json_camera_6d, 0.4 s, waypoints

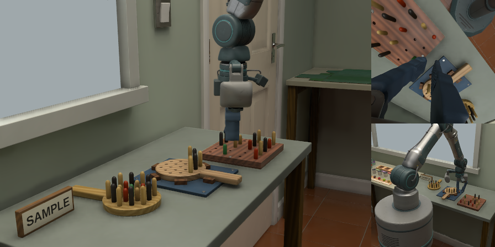R 112 28 1088, 1 97 24, -3 24 -97, 16. Base. Camera 1200, -2 -97 -25
{"arm": {"position": [0.112, 0.028, 1.088], "rotation": [0.999, -0.001, -0.035, -0.033, 0.242, -0.970], "gripper": 0.016}, "base": [0.000, 0.000, 0.000]}

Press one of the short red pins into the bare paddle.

{"arm": {"position": [0.161, 0.036, 1.098], "rotation": [0.997, 0.000, -0.071, -0.069, 0.249, -0.966], "gripper": 0.016}, "base": [0.000, 0.000, 0.000]}
